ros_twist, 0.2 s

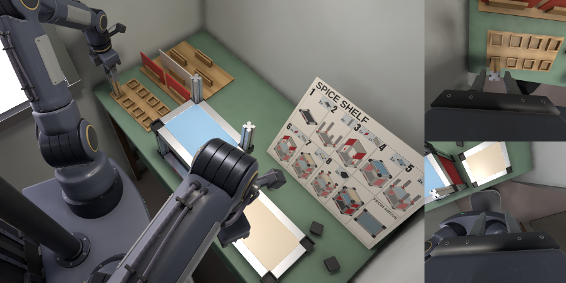R 303 -170 1145, 0 0 -100, 1 -100 0, 42. L 217 542 897, 0 0 -100, 34 -94 0, 42. Base. Camera 211 -342 1746, 22 49 -85, 92 -40 0

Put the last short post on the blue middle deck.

right_twist: {linear: {x: 0.001, y: 0.002, z: 0.000}, angular: {x: 0.00, y: 0.00, z: 0.00}}
right_gripper: {position: 0.042}
left_twist: {linear: {x: 0.004, y: 0.003, z: -0.098}, angular: {x: 0.00, y: 0.00, z: 0.00}}
left_gripper: {position: 0.042}
cmd_vel: {linear: {x: 0.000, y: 0.000}, angular: {z: 0.00}}
